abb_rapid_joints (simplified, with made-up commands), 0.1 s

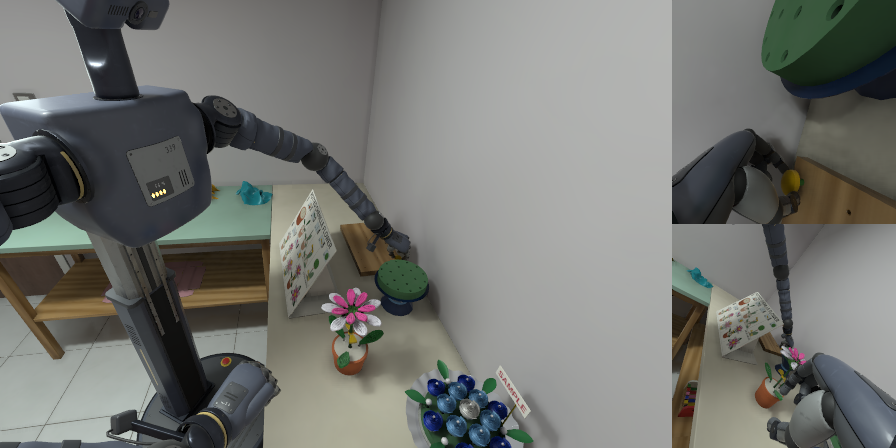R joints 79 61 -114 96 -18 44 71, 441 -181 251, 0 42 -91, 0 91 42, 18, tips 15 24 124, 15 70 125, 6 44 74, -10 40 66, -22 39 59. L joints 50 52 -95 48 24 -16 54, 564 582 55, 1 40 -92, -100 -2 -1, 13, tips 16 -26 124, 15 -65 125, 6 -44 66, -10 -40 59, -21 -40 53. Torso joints 874. Base. Camera 664 -408 802, -30 79 -53, 92 38 5
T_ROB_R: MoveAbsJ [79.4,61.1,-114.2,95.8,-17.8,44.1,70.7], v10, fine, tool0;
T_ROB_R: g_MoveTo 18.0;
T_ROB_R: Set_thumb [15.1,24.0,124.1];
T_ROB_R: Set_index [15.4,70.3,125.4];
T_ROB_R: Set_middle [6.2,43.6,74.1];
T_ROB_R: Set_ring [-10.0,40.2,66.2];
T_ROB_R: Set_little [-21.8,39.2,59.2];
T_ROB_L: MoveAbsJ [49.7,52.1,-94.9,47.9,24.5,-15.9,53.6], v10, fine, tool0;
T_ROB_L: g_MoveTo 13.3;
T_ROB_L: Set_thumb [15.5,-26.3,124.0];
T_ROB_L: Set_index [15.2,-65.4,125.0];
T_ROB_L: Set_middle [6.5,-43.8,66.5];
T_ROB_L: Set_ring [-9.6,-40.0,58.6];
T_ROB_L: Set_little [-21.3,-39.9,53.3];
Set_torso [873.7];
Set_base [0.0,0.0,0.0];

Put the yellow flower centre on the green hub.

T_ROB_R: MoveAbsJ [79.4,61.1,-114.2,95.9,-17.9,44.1,70.7], v10, fine, tool0;
T_ROB_R: g_MoveTo 17.5;
T_ROB_R: Set_thumb [15.2,24.0,124.1];
T_ROB_R: Set_index [15.3,70.2,125.4];
T_ROB_R: Set_middle [6.1,43.6,74.3];
T_ROB_R: Set_ring [-10.2,40.4,65.5];
T_ROB_R: Set_little [-21.6,39.1,59.2];
T_ROB_L: MoveAbsJ [50.5,53.9,-94.9,51.0,24.6,-17.4,53.3], v150, fine, tool0;
T_ROB_L: g_MoveTo 0.3;
T_ROB_L: Set_thumb [16.5,-37.0,122.0];
T_ROB_L: Set_index [17.2,-54.7,123.0];
T_ROB_L: Set_middle [6.5,-43.8,63.8];
T_ROB_L: Set_ring [-9.7,-40.5,57.4];
T_ROB_L: Set_little [-21.3,-40.9,51.6];
